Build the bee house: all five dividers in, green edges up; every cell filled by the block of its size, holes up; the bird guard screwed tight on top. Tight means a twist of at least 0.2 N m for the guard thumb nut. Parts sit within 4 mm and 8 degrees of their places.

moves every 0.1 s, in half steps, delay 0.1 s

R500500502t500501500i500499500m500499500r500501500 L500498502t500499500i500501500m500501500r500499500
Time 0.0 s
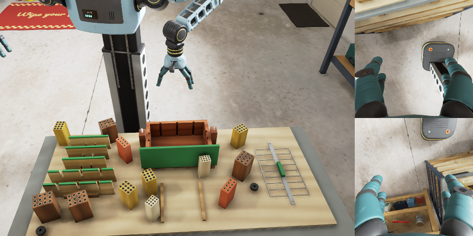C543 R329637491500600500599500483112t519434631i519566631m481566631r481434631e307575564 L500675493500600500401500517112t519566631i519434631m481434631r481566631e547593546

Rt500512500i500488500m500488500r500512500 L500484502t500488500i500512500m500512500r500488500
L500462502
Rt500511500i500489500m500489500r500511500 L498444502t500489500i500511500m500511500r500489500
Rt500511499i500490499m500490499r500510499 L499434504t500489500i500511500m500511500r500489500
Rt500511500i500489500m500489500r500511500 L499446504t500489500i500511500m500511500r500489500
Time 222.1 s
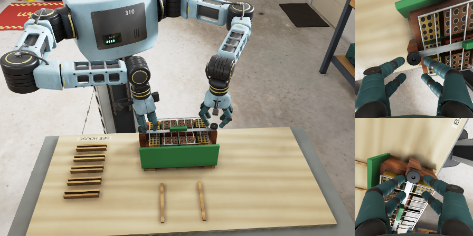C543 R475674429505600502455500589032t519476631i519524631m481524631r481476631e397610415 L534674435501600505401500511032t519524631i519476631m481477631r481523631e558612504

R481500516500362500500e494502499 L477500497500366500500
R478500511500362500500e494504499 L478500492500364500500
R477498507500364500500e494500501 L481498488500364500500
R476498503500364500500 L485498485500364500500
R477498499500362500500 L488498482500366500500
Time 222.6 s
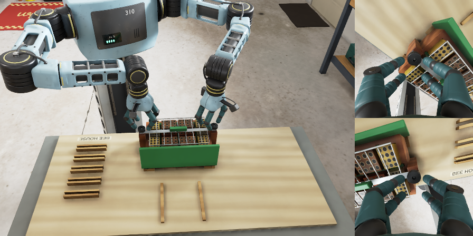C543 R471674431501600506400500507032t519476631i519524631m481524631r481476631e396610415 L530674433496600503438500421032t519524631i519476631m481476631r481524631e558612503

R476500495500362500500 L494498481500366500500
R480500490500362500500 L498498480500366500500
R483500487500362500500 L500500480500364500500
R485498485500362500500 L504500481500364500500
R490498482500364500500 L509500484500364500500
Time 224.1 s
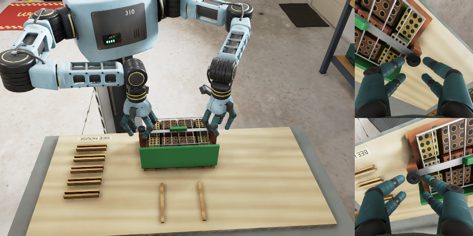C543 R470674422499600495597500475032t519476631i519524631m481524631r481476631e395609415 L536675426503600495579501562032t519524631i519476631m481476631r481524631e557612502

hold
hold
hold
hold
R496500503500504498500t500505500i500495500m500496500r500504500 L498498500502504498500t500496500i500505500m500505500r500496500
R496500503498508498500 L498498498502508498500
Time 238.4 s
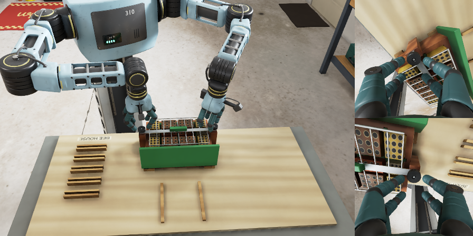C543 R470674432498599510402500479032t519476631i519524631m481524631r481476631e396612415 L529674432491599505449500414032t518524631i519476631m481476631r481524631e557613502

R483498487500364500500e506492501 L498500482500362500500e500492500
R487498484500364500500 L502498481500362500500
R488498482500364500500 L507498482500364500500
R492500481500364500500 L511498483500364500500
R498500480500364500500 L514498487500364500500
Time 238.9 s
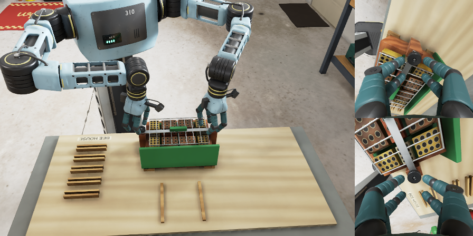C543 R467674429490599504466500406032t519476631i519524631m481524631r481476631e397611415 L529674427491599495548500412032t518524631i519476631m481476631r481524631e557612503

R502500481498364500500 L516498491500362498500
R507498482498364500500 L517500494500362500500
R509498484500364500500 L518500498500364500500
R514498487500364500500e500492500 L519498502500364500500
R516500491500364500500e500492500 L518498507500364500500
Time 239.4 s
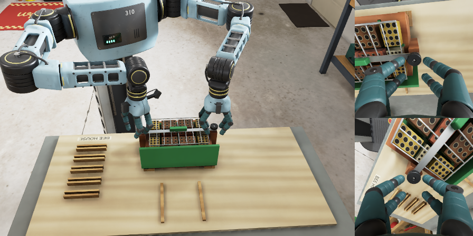C543 R467674424492599493563500422032t519476631i519524631m481524631r481476631e397610415 L533674425499599490600500495032t518524631i519476631m481476631r481524631e558611503

R515502495500374498500e498490500 L517500511500374500500
R514506499500394500500e498498500 L511506512500394500500e498496492
R509506502500426500500 L506506511500426498500
R505504503498458500500 L501504506500458498500
L499500504500484500500
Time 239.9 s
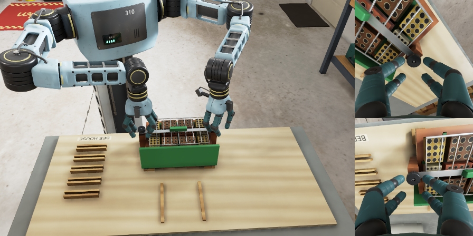C543 R471675422500599490600500501032t519476631i519524631m481524631r481476631e397609415 L537675427508599493566500575032t518524631i519476631m481476631r481524631e557610502

hold
hold
hold
R496498501502506500500t500505500i500495500m500494500r500505500 L498500500500504500500t500494500i500506500m500505500r500495500
R496498501502508500500 L498500500500508500500
R496500501500512500500t500505500i500495500m500494500r500505500 L498498500500510500500t500494500i500506500m500505500r500495500
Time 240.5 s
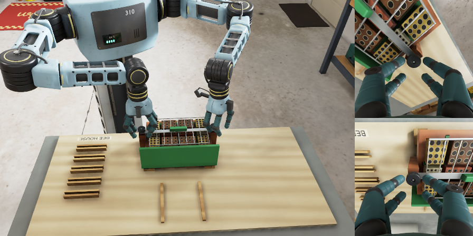C543 R471675423501599489600500505030t519477631i519523631m481523631r481477631e396609415 L537676427508599493563500578030t518523631i519477632m481477631r481523631e557610502

R496500501500514500500t500503499i500496499m500496499r500504499 L498498500500514498500t500498499i500502499m500501499r500498499
R494500501500526500500t500510497i500485495m500485495r500515495 L496498499500526498500t500493497i500510496m500509497r500491497
R492500502500542500500t500516494i500475489m500476489r500524490 L493498497500544500500t500489495i500518492m500516494r500484493
R486500503500576500500t500516494i500475489m500478489r500522490 L489498494500576500500t500488496i500520492m500517494r500483493
R483498506500606500500i500478491m500488495r500511495 L484498493500606500500t500488496i500520492m500513495r500487495
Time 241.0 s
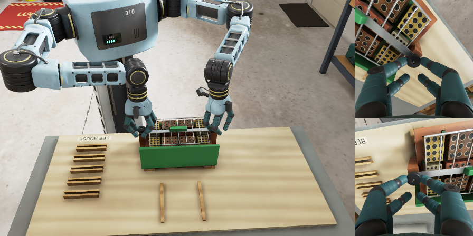C543 R470676422499599490599500489019t519482631i519517631m481507628r481492627e396609415 L536676426507599492575500567019t519517630i519482631m481487629r481512629e557610502

R480498510500626500500t500511496i500483494m500495498r500504498 L480498494500628500500i500519493m500506498r500494498
R480498514500634500500t500509498i500487496m500499500r500501500 L477498499500634500500t500490497i500516494m500503499r500497500
R483498518500636500500t500506499i500489497m500501501r500498501 L476498503500636500500t500491497i500514495m500501500r500499500
R486500519500638500500t500504499i500491497m500503501r500497501 L477498507500638500500t500493498i500512496m500499501r500501501
R490500522500636500500t500503499i500493498m500504502r500495502e502504500 L478498511500638500500t500494498i500510497m500497501r500503501e497502495
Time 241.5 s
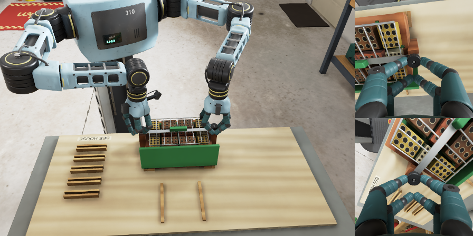C543 R467675424492599494562500422019t519483631i519518631m481506627r481493627e397611415 L533676425500599490600500494018t519517630i519483631m481493627r481506627e557612503

R495500524500636500500i500494498m500505502r500495502e500502500 L478498515500638502500t500495499i500508498m500496502r500504502e496500493
R499500525500636500500t500502500i500495499m500505502r500495502 L483498518500638500500t500496499i500507498m500495501r500505501
R503500524500636500500i500496499m500504501r500496501 L486498521500638500500i500506498m500496501r500504501
R508500521502636500500t500501500m500503501r500497501 L490498522500638500500m500497501r500503501
R512500518502636500500i500496499m500503501 L495498524500636500500m500499500r500501500
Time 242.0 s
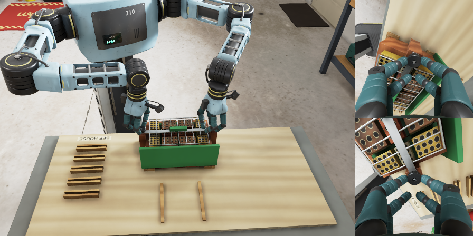C543 R467676429491599503465500406020t519483631i519519632m481511630r481487630e396612415 L529676427491599495546500411020t519518631i519482631m481489629r481510629e557612503

R513500516500636500500r500498501 L499498525500636502500t499493498i500509497m500502499r500498499
R517500513500636500500 L503498524500638500500m500503499r500497499
R518498507500636500500i500497499e500498500 L508498521500638500500i501510497
R519498502500638500500t500501500m500501500r500499500 L512498520500638500500
R518498498500638500500 L513498516500638500500e496492491
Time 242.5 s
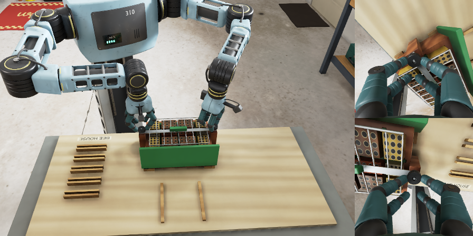C543 R471676432499599510400500491021t518482631i519519632m481515631r481484631e395614415 L530676432492599506439500421019t519518631i519483631m481489628r481510628e557613502

R517500494500638500500 L517498513500638500500t500494498i501508497m500499500r500501500
R516500491500636500500 L518498509500638500500t500495499m500498501r500502501
R511498485500636500500 L519498504502638500500t500496499i501507498m500497501r500503501
R509498484500636498500 L518498498502638500500t500497499i501507498m500497501r500503501
R504500481500636498500 L519500494500636498500i501506498
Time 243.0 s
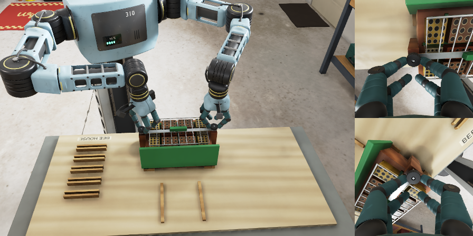C543 R475676430507599507433500574021t518482632i519519631m481515631r481483631e395614415 L533676434500599510400500502019t519517631i519482631m481489629r481510628e557612501

R500500482500636498500 L516500491500636500500i501506498
R496500480502638500500e500496500 L514498487500638500500i501508497
R491500484502638500500e506494501 L509498484500638500500t500495499i501510497m500502500r500498500
R487500484500634500500 L505498483500634500500i501511497m500503499r500497499
R486500491500616500500 L499500486498616500500t500494498i501511496m500504498
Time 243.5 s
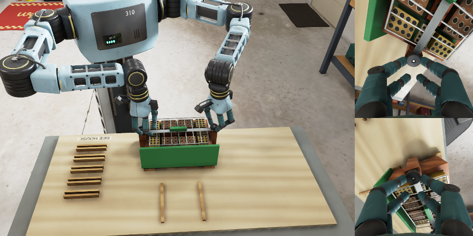C543 R476676425510599496538500592021t518481632i519519631m481515631r481483631e395613415 L538676432509599505459499591020t519518631i519482631m481487629r481512629e556611501

R487498495500592500500 L496498489500594500500i501510497m500502499
R490498500500556500500 L495498495500558500500t500496499i501508498m500499501r500501501
R493500504500528500500 L496498499t500497499i501507498m500497501r500503501
Li501507498m500497501
Lt500498500i501506498m500497501r500503501
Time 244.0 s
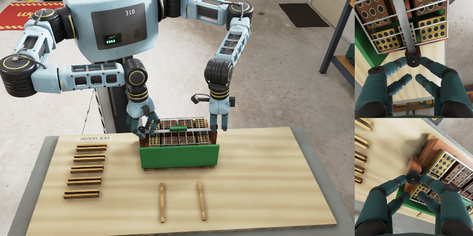C543 R474676423506599491585500553022t518481632i519519631m481515631r481483631e395613415 L538676429510599499521499598019t519517631i519482631m481488629r481511629e557611502

R497498505 Li501506498
Rt500502499i500498500 Li501505498m500499500r500501500
R499498504500494500500t500501500i500499500 L496498503500496500500t500499500i500502500m500501500r500499500
R499496504500488500500t500499500i500501500m500501500r500499500 L497496505500490500500t500501499i500499500m500500499r500500499
R501494506500468500500t500497500i500503500m500504500r500496500 L497494507498470500500t500503500i500497500m500498500r500503500
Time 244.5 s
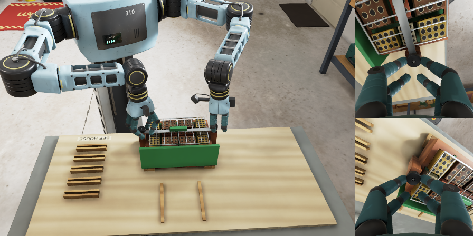C543 R473676423506599491586500552022t518481632i519519631m481515631r481483631e395613415 L538676429510599498521499598020t519518631i519481631m481486630r481514630e557611502

R506492507500446500500t500495500i500506500m500506500r500494500 L500492510498446498500t500505500i500495500m500495500r500505500
R508492511500414500500t500495499i500505499m500507500r500494500 L499492516500414498500t500505500i500495500m500492501r500508501
R509496514500388500500t500497499 L498494519500388500500i500497500m500493501r500507501
R508498519500372500500 L492498520500372500500m500494501r500506501
R504500522500366500500t501501500m500502500e502496500 L489500518500364500500r500504501e499498494
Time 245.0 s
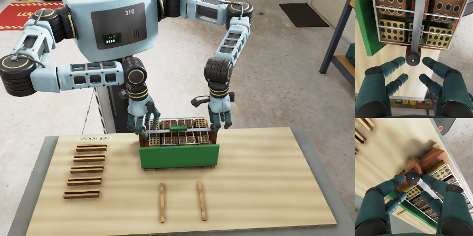C543 R475674425509599495553500585033t518475631i519524631m481522631r481477631e395613415 L538675431510599503475500597031t519524631i519476632m481480630r481520630e557611502

R500498522500366500500 L483500518500364500500
R497498523500364500500 L482498514500364500500
R492498522500364498500i500499500 L480498510500364500500
R488500519500364498500 L479498506500362500500
R483500516500364500500 L478498502500362500500
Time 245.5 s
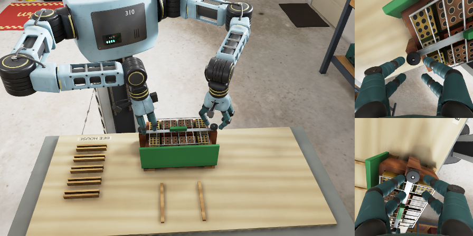C543 R475674429509599505456500590032t519476631i519525631m481524631r481476631e395613415 L535675434503599510405500530032t519524631i519476631m481477631r481523631e557611501

R480500514498364500500 L477498499500364500500
R480498510500364500500 L478498494500364500500
R479498506500366500500 L480498490500364500500
R478498502500366500500e504492501 L483498487500362500500e502496498
R477500499500364500500 L487500484500364500500
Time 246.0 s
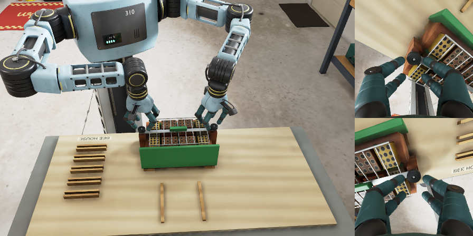C543 R472674432502599510402500520031t519476631i519524631m481524631r481476631e395614415 L531675434494599508419500442032t519524631i519476631m481477631r481523631e557613502

R478500494500364500500 L492500483500364500500
R482500489500364500500 L496500480500364500500
R485498485500364500500 L500498480500364500500
R489498484500364500500 L504498481500364500500
R490498482500364500500 L507498484500362500500
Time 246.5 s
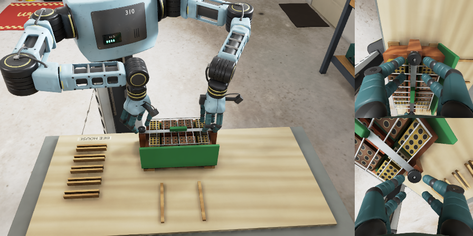C543 R468675430493599507432500427031t519476631i519524631m481524631r481476631e396612415 L529675429490599499508500400032t519524631i519476631m481476631r481523631e557612503

R494500481500364498500 L511498485500362500500
R498500480500364498500 L514498489500362500500
R504500481500366500500 L517498492500364500500e499490494
R509498484498366500500e504484501 L520498496500364498500
R511498485498364500500e502488500 L520498500500364498500
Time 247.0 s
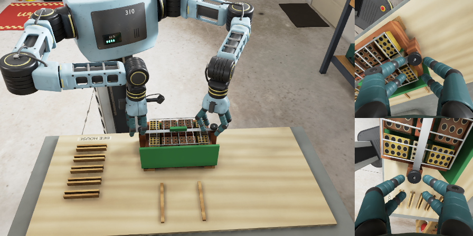C543 R467675425491600497536500407031t519476631i519524631m481524631r481476631e396612415 L531675425496599491594500465032t519524631i519476631m481476631r481523631e557611503

R514498489500364500500e500492500 L520498506500364500500
R515500493500368500500e500498500 L516500509500366500500
R516504497500384500500e500500500 L513504512500384500500
R512506500500408498500 L508506511500408500500
R508506500500444498500 L504506509500444500500
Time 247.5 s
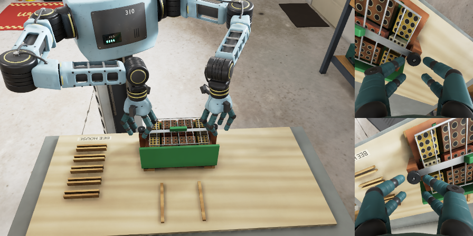C543 R470675423497599490596500471031t519476631i519524631m481524631r481476631e396610415 L536675426505599491585500552032t519524631i519476631m481476631r481523631e557610502

R502502502500474500500 L501502504500472498500
R499500504500492500500
hold
R498498502
Rt500505499i500496500m500495500r500504500 Lt500495500i500506499m500504500r500496500
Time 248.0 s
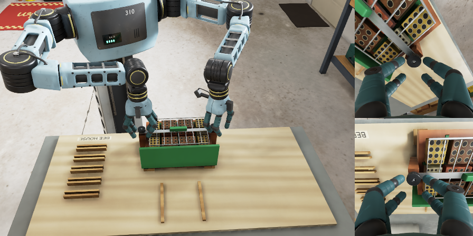C543 R471676423501599490600500504031t519476631i519524631m481524631r481476631e396610415 L537676427509599494563499578032t519524631i519476631m481476631r481523631e557610502

R498500500500504500500t500505499 L498500502500504500500
R496500503498508500500t500505500r500504500 L498500500500508502500t500495500i500505500r500496500
R496500503498510500500t499500500i500500501m500499500r500501500 L498500500500512502500t500499500i500501500m500501500r500499500
R496500503500514500500t500505499i500492498m500491498r500509498 L498498500500514500500t500493497i500512496m500511497r500489496
R494500501500526500500t500512495i500482493m500481493r500518493 L498498498500526500500t500486494i500521491m500520492r500479491
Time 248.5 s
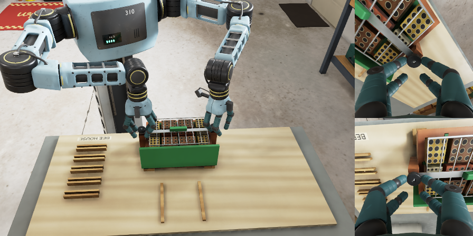C543 R471676423500599489600500499024t519480631i519521631m481519631r481480631e396610415 L537676427507600494567500574023t519520631i519480631m481480630r481520631e557610502

R492500502500544500500t500516494i500476490m500476490r500524490 L495498495500542500500t500485493i500524489m500522490r500478490
R486498503500574500500t500510497i500485495m500490496r500510496 L491498494498576500500t500486495i500522491m500514494r500486494
R483498506500602500500t500507498i500488496m500499500r500501500 L484498493498608500500t499488497i500519493m500505499r500495499
R482498510500622500500t500505499i500491497m500503501r500497501 L480498494498630500500t499490498i500516494m500503500r500497500
R482500512500630500500t500503499i500494498m500505502r500495502 L477498497500638500500t499492498i500514495m500501500r500499500
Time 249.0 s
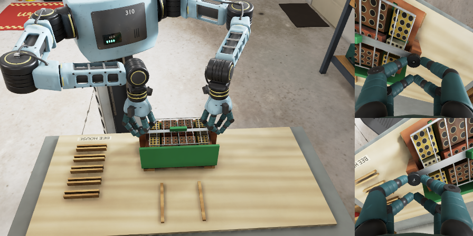C543 R469676423495599491588500452019t519483630i519518630m481506627r481493627e396611415 L535676425503599490594500533018t519517630i519482631m481493627r481506626e557611503

R485500515500632500500t500501500i500496499m500506502r500494502e502504500 L476498501500640500500t500494498i500511496m500498501r500502501
R486500519500632500500t500501500i500497499m500507502r500493502e502500500 L476498505500640500500t500496499i500508498m500495502r500505502e497504495
R490498520500632500500t500501500i500497499r500495502e500506500 L478498511500640500500t500497499i500506498m500494502r500506502e497502495
R492500522500632500500t500501500e498508500 L480498514498640500500t500498500i500504499m500493502r500507503e500500498
R499500523500632500500t500502499i500494498m500499500r500501500 L484500520498640500500t500499500i500504499m500494502r500506502
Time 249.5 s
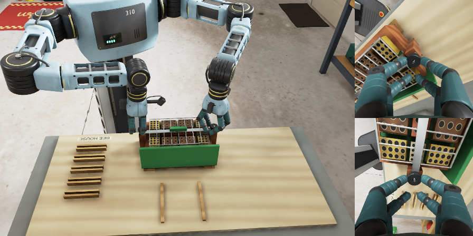C543 R467676426490599498519500402021t519482631i519519631m481513629r481486629e397612415 L531676426494599492582500443020t519518631i519482631m481489628r481510628e557612503

R502500522500632500500t500503499i500492498m500497499r500503499 L486498521500640500500i500503499m500495501
R506498521500632500500t500504499i500491498m500496499r500505499 L493498524500640500500t500499500r500503501
R510500518500632500500t500505499i500490497m500496499r500504499 L497498523500640500500
R514500518500632500500 L501500524500640500500t500498499i500504499m500501500
R515498515500632498500t500504499i500493498m500500501r500499500 L505500524500640500500t500497499i500505499r500499500
